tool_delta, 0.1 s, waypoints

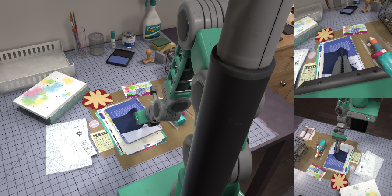R 3 816 819, -33 73 61, 88 1 47, 8. Camera 1624, 3 66 75, 100 -4 0

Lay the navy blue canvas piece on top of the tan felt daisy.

R581474475509502490498
